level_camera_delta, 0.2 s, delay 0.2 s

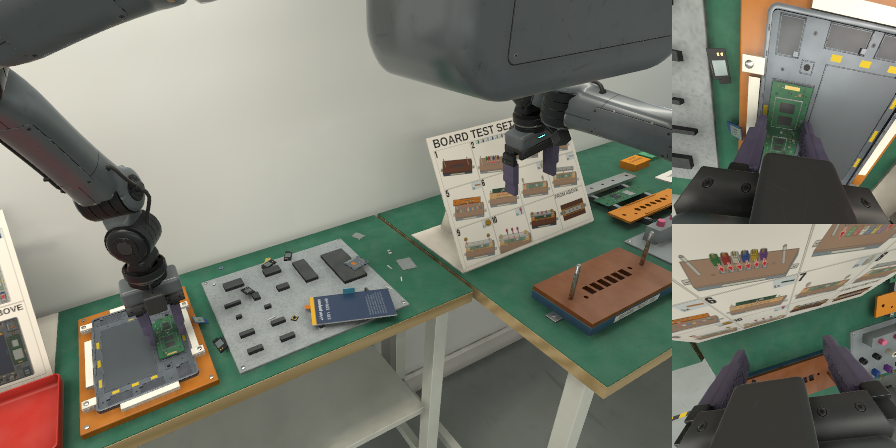R 393 413 881, 18 98 10, 89 -20 42, 94. L -346 562 622, -1 100 2, -89 1 -45, 42. Base. Camera 587, -3 49 87, 100 6 0

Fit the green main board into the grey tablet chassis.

R500500500 L500500500500500500515 B500500500
